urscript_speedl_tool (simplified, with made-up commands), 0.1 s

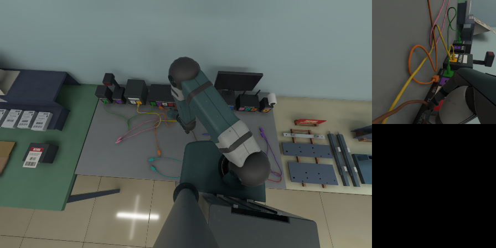R -70 863 434, 13 68 72, -99 2 16, 0, tips 14 37 123, 16 55 126, 7 43 69. Base. Head 9 69. Camera 903, 0 93 36, 100 0 0

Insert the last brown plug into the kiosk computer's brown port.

speedl(in_tool([0.000, 0.000, 0.000, 0.00, 0.00, 0.00]), a=5)
rq_move(255)
set_thumb([0.000, 0.000, 0.000])
set_index([0.000, 0.000, 0.000])
set_middle([0.000, -0.001, -0.010])
set_base([0.000, 0.000, 0.00])
set_head([0.00, 0.00])
